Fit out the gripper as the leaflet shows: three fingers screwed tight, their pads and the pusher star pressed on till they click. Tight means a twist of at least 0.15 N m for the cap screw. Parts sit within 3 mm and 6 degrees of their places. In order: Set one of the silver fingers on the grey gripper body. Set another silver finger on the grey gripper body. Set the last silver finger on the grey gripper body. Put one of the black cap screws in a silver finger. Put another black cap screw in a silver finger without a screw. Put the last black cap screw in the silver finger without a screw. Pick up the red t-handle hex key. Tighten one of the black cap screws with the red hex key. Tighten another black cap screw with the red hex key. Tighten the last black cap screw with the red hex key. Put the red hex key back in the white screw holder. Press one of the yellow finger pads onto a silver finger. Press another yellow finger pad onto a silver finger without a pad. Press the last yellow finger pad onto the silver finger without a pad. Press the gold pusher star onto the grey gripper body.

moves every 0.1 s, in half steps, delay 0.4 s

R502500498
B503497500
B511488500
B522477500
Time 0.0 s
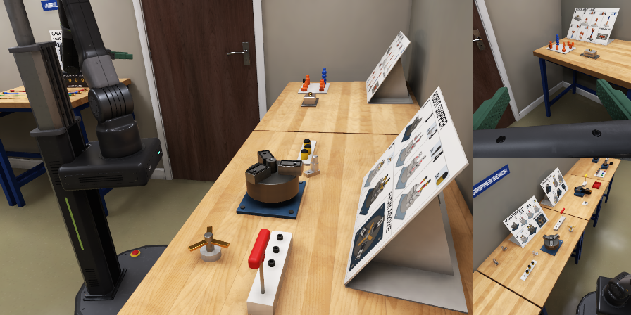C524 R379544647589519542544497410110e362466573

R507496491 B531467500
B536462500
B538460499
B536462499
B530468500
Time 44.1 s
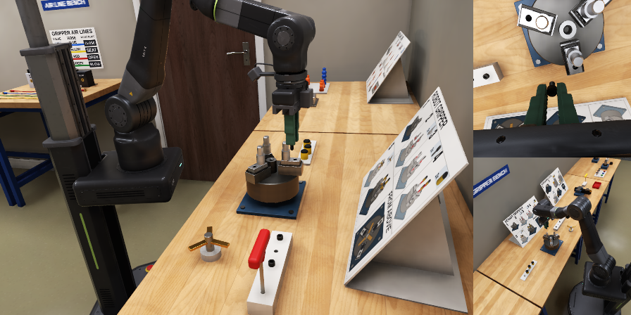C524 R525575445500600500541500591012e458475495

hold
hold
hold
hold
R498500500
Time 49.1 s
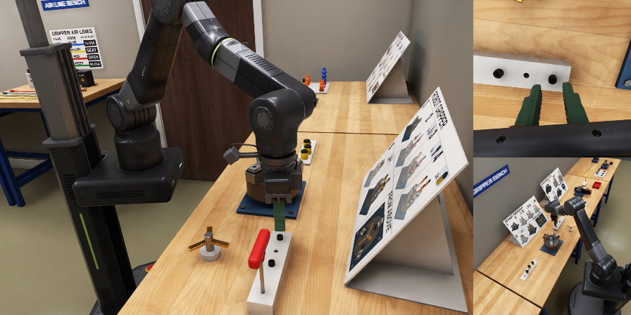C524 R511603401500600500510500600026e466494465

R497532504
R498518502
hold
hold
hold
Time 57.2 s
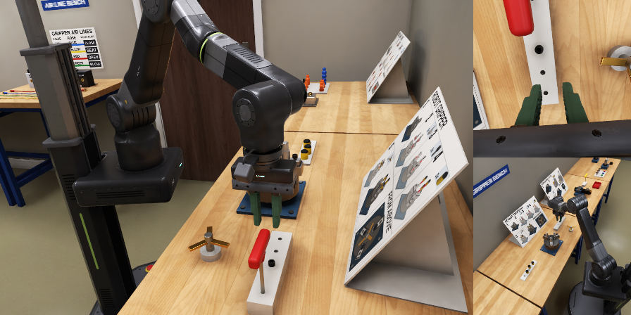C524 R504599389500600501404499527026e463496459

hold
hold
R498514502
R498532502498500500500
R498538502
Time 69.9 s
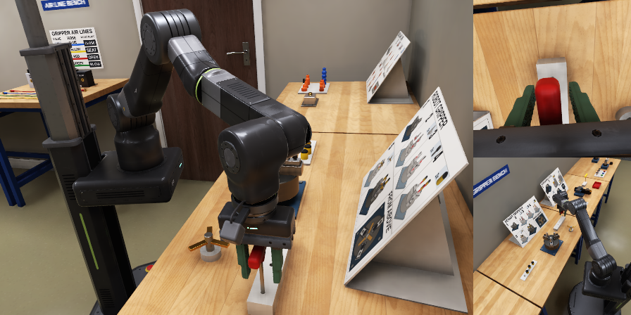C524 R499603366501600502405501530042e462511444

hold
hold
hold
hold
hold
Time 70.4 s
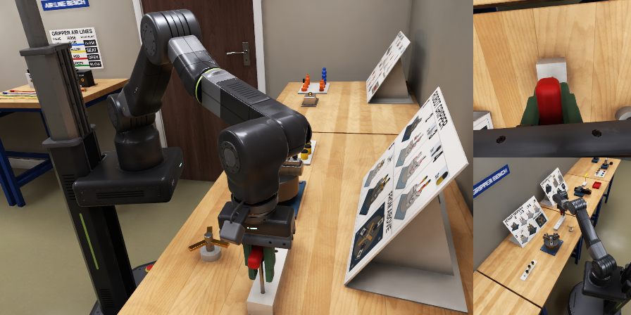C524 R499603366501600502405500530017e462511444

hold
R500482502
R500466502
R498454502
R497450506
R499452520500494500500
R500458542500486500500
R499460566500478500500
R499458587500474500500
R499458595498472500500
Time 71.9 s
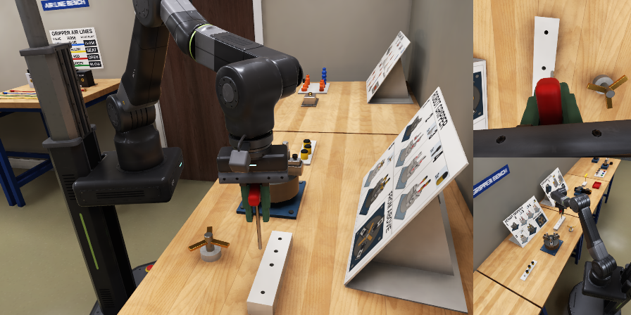C524 R500583387501600501400501507017e456488463

R499464597500472500500
R501464597500472500500
R501466599500472500500
R501470599500472502500
R499480595502474502500
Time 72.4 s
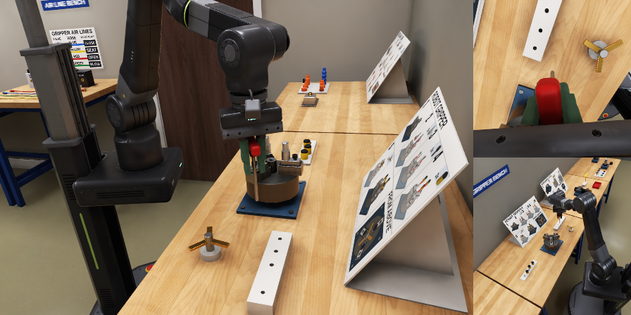C524 R500574413501600500402501481017e449475483

R499492585502476500500
R500506561500482500500
R499516534500488500500
R500514514
hold
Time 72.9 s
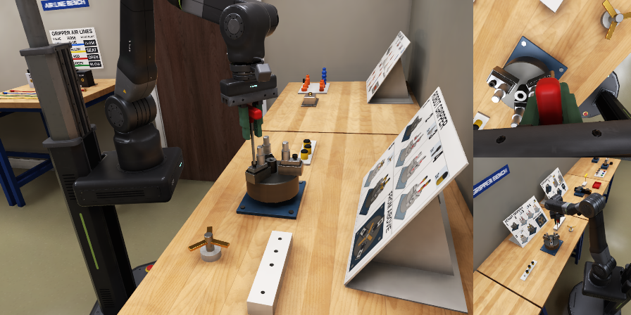C524 R500567439500600500410500456017e441467498

hold
hold
hold
hold
R498500500
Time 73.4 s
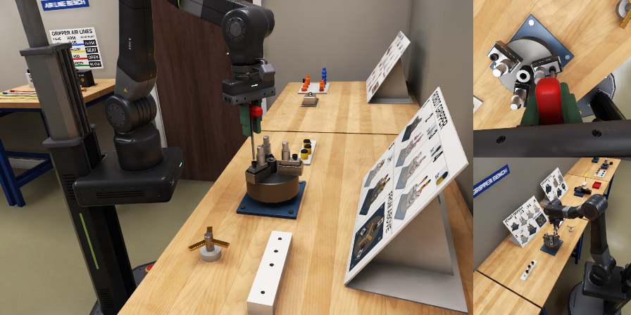C524 R501569445500600500414500449017e440467500

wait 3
R500502502
R500506502
R500510502
R498510502
R498506502
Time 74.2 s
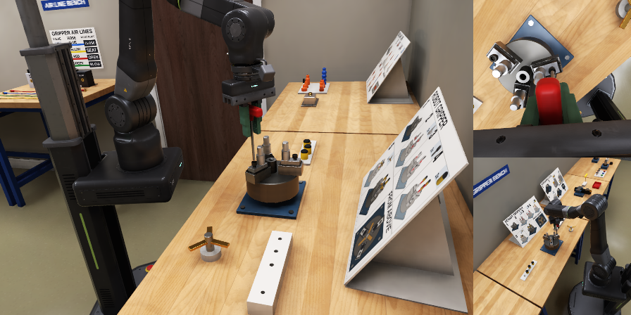C524 R501570445500600500414500449017e441467500

hold
hold
R500498502500544498500
R500498502500588498500
R500498500498604500500
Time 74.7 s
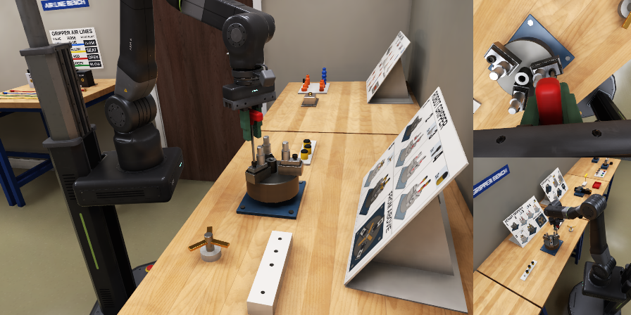C524 R501572445500600500414500449017e442467499

R500498500500604500500
R500498500500604500500
R500498500500606500500
R500498500498606500500
R498498500498606500500
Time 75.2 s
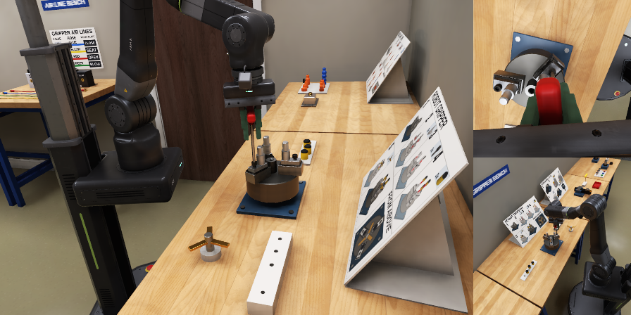C524 R501572445500600500402500519017e442467499

R498498500498606498500
R498498498500606498500
R498498498500604500500
R498498500500604500500
R498498500498606500500
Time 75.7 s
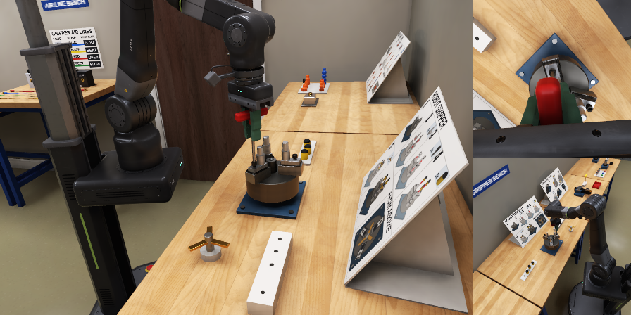C524 R501572445500600500463500593017e442467499

R498498500498606500500
R498498500500606500500
R498498500500606500500
R498498502500604500500
R498498502498604500500
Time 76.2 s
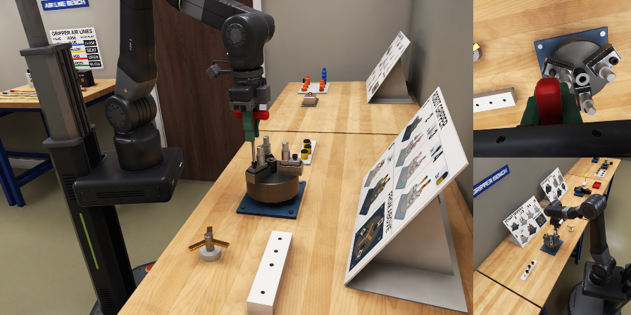C524 R501572444500600500558500582017e442467499

R498498502498606500500
R498498502500606500500
R498498502500606500500
R498498502500606500500
R498498502500606500500
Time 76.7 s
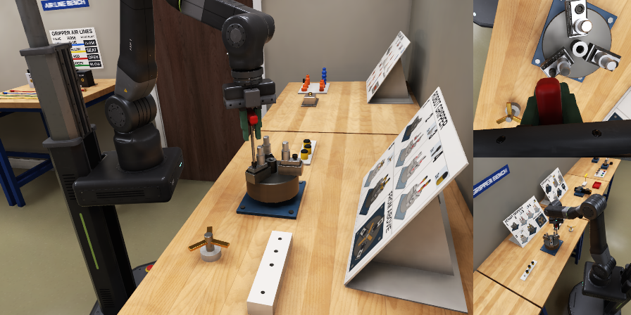C524 R500572444500600500600500496017e442467499

R498498502500606500500
R498498502500604500500
R498498502498604500500
R500498502498606500500
R500498502500598500500
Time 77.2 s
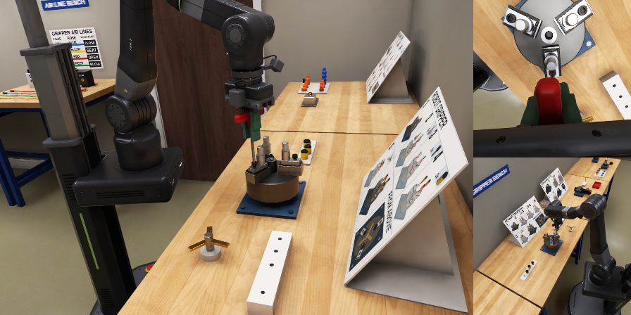C524 R500572445500600501551501414017e441467499

R500498502500562500500
hold
hold
hold
R498492502500488500500
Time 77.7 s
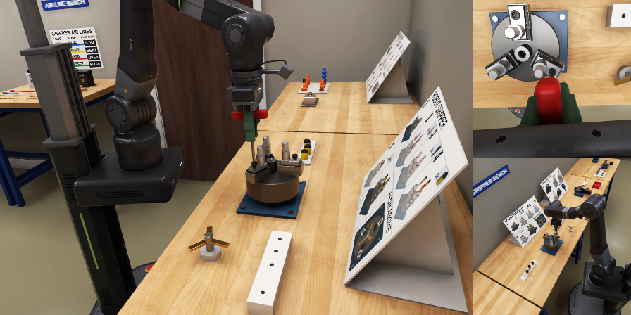C524 R500572445500600500468500405017e441467499

R498486502500472500500
R498486502500440498500
R498494502500410500500
R498498500500396500500
R498500500500394500500
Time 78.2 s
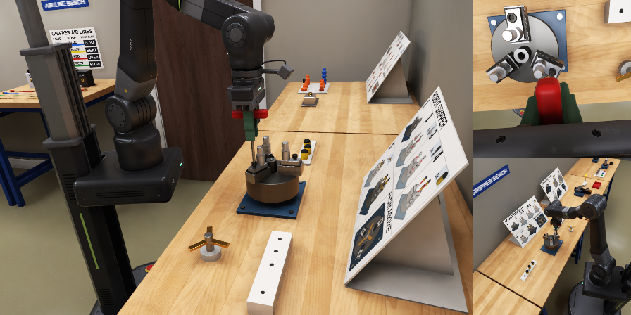C524 R500571445500600500477500403017e441467499

R498500500500394500500
R498498502498392500500
R498498502498392500500
R498498502500392500500
R500498500500392500500
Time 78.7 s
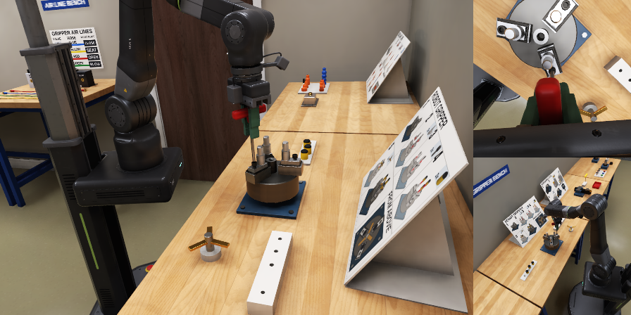C524 R500570444500600501564501423017e441467499

R500498500500394500500
R500498502500394500500
R500498502500392500500
R500498500500392500500
R500498500498392500500
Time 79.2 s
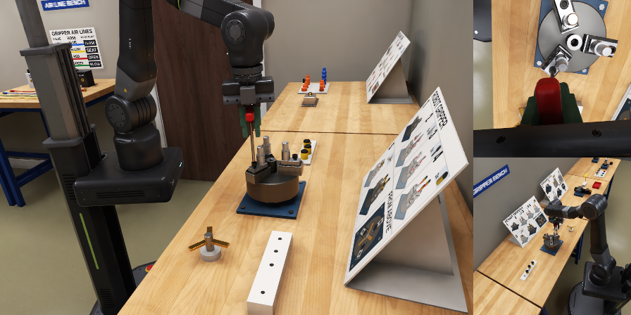C524 R500570444500600500599500514017e441467499

R500498502498392500500
R499498504500392500500
R500498502500394500500
R500498502500394500500
R498498502498392500500
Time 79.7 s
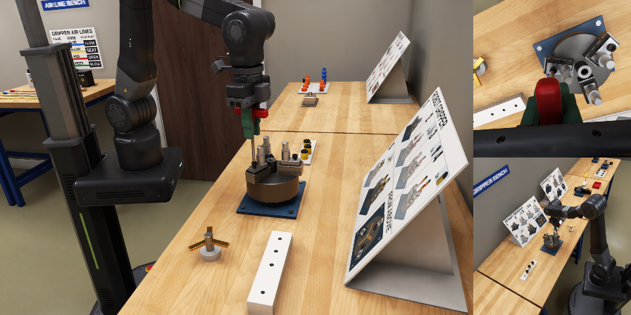C524 R501570444500600500540500592017e441467499

R497498504498392500500
R497498504500392500500
R499500504500392500500
R500500502500392500500
R498498502500392500500
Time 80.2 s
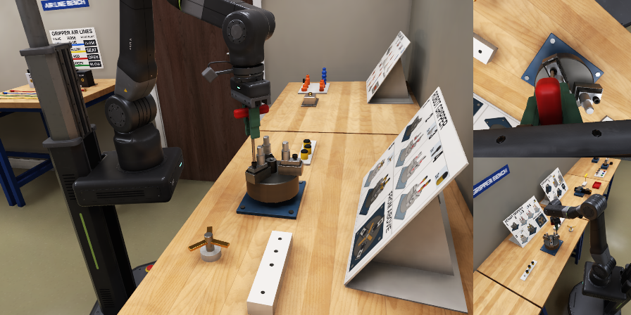C524 R501570444500600499443500582017e441467500

R498498502500394500500
R497498504500400498500
R497498504500438498500
R498498502498478500500
hold
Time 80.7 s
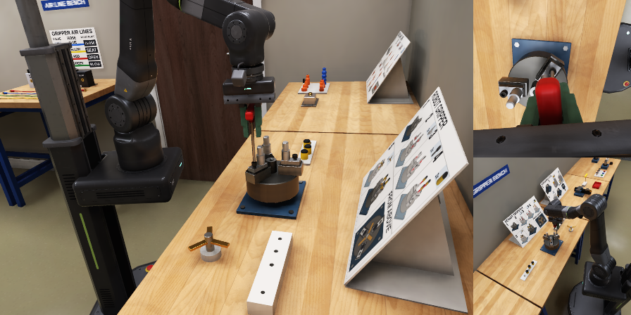C524 R501570444500600500400500495017e441467499

R498498502500500500500
R498498502
hold
R498506502
R498512502500506500500
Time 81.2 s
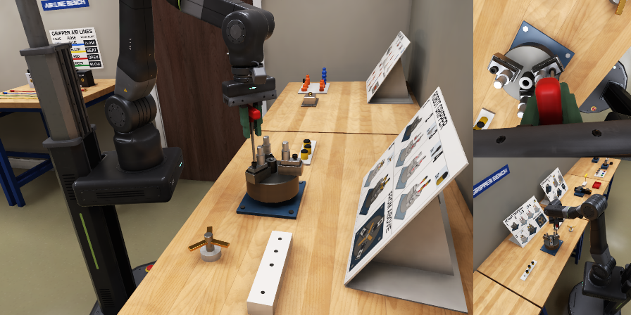C524 R501570445500600500406500467017e441467500

R500508502500546500500
R500502500500588500500
R500498500500606500500
R500498500500608500500
R500498500500608500500
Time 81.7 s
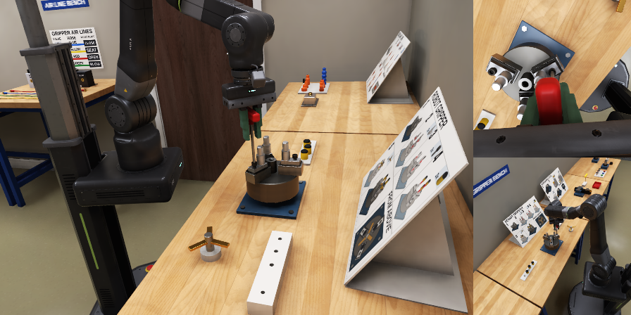C524 R501572445500600500402500481017e442467499

R500498500498610500500
R498498500498610500500
R498498498498610500500
R498498498500610500500
R498498498500610500500
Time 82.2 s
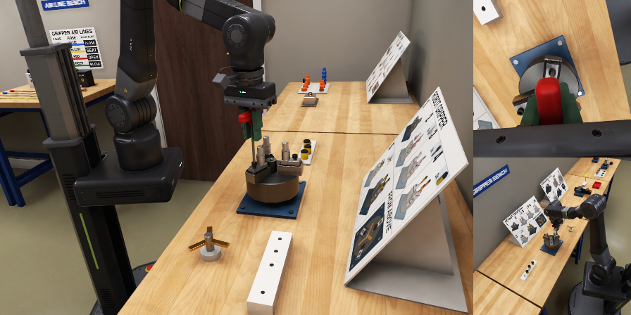C524 R501572445500600500432500574017e442468499

R498498500498610500500
R498498500498610500500
R498498500498608500500
R496498499498608500500
R496498499498610500500
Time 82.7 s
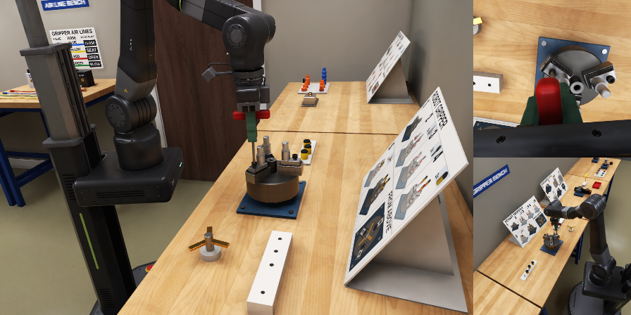C524 R501572444500600501529500596017e442468499

R496498499500610500500
R498498500500610500500
R498498502498610502500
R498498502498610502500
R496498501500610500500
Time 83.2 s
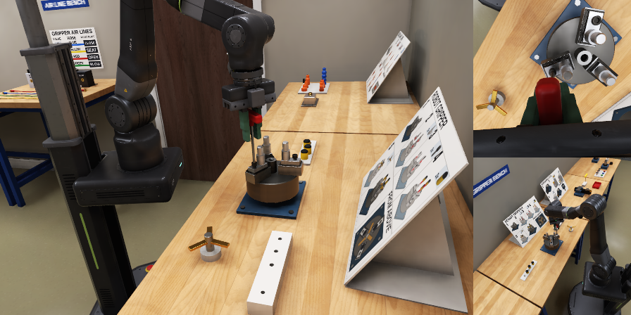C524 R500572444500600501597500524017e442467499

R496498501500610500500
R498498502500610500500
R498498502500608502500
R498498502500608502500
R498498502498610502500
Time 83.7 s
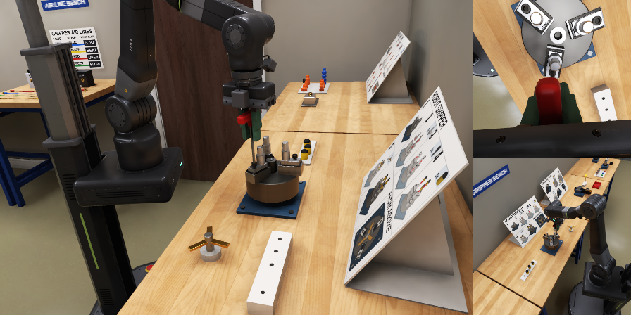C524 R500572444500600501570501428017e441467499

R498498502498602500500
R498498502500564500500
hold
hold
R498498502498500500500
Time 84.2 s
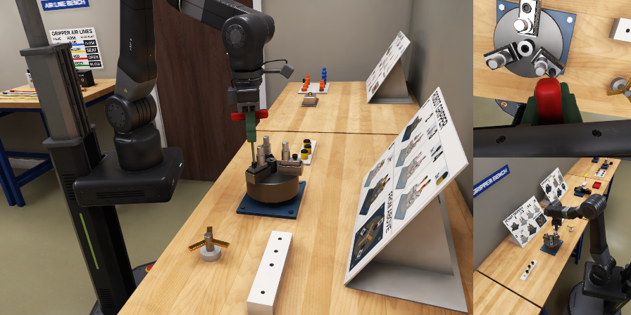C524 R500572445500600500477500403017e441467499

hold
hold
R500492502500490500500
R498486502500472500500
R498486502500440500500
